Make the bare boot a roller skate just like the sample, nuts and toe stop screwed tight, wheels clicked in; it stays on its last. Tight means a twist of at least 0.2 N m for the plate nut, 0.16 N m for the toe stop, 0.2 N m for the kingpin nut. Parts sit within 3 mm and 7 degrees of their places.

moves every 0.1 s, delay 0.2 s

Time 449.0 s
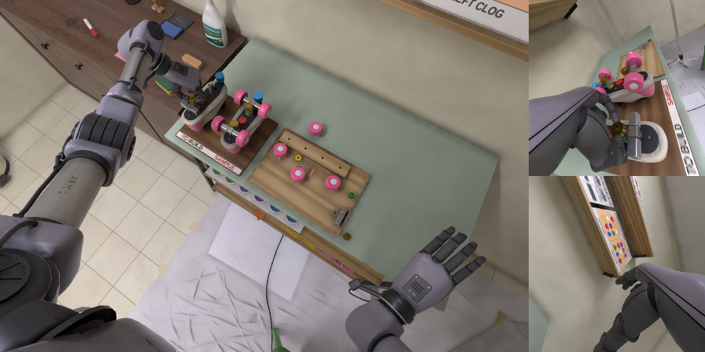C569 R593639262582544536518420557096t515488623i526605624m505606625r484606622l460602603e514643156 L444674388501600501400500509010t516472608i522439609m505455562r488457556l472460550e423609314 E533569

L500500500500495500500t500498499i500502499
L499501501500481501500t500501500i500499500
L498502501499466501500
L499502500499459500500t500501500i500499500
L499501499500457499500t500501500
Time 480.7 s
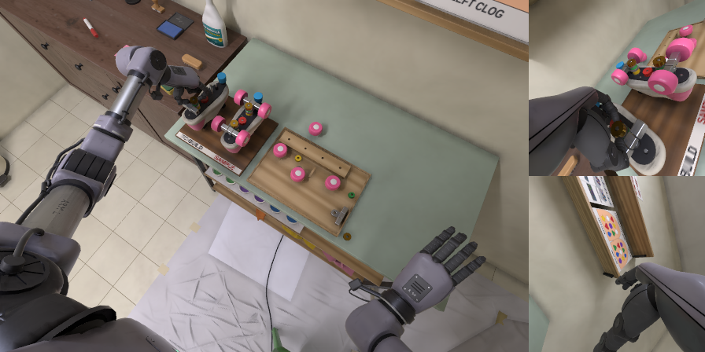C569 R593639262582544536518420557096t515488623i526605624m505606625r484606622l460602603e514643156 L443674388499600499420498440019t516478609i523433610m505456565r488458558l472460552e407624296 E533569

L499501499501455500500t500499500m500501505l500501503
L499501499500452500500t500498500m500501504r500500502l500500502
L499501499500450501500
L499501499500450502500t500498500m500500501r500500501l500500501
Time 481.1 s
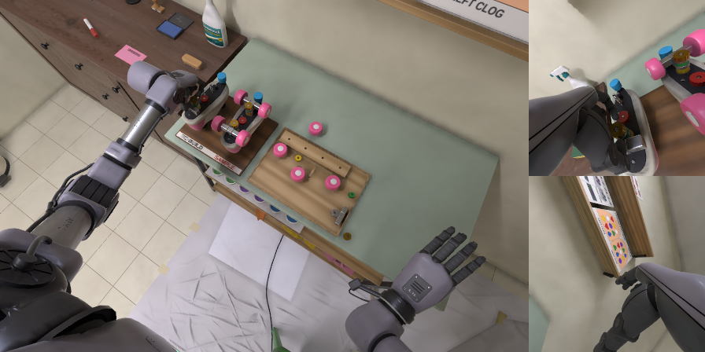C569 R593639262582544536518420557096t515488623i526605624m505606625r484606622l460602603e514643156 L443674388501600499475499403021t516479609i523431610m505456572r489460565l473462558e412633287 E533569

L500501499500450502500
L500501499500449502500
L500501498500450502500
L500500498500449501500
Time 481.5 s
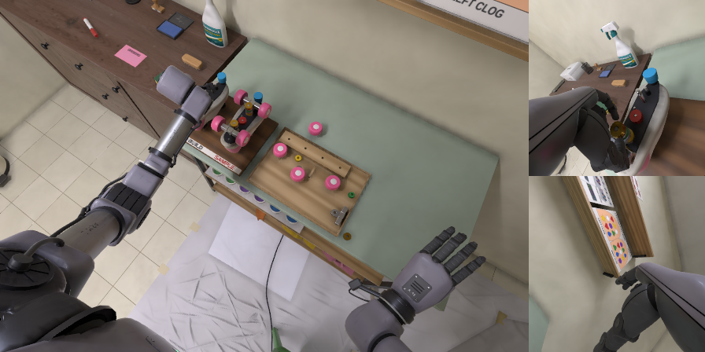C569 R593639262582544536518420557096t515488623i526605624m505606625r484606622l460602603e514643156 L443674387501600499549499413018t515477608i523431610m505456574r489460566l473462559e431635289 E533569

L501500498499449501500t500499500
L502500499499449502500
L502499499499457502500
L501498498499477501500
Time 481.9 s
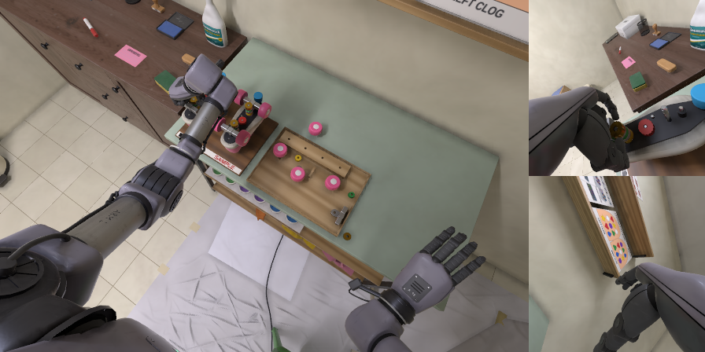C569 R593639262582544536518420557096t515488623i526605624m505606625r484606622l460602603e514643156 L443675387502600500595499470018t515476608i523431610m505456574r489460566l473462560e449626302 E533569

hold
L499501498499499501500
hold
hold
